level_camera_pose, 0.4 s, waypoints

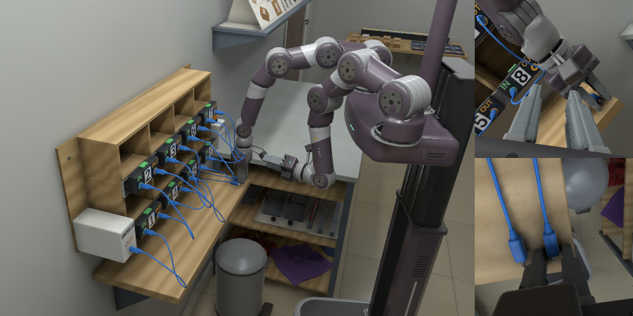R 47 890 1442, 1 100 0, 32 0 95, 21. L 136 756 1351, -79 8 60, 40 81 42, 30. Base. Camera 902, 2 48 88, 100 -3 0
R512723610501600500532500595021 L534689588421508560540581542030 B500500500

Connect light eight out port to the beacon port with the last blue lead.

R512723610501600500532500595000
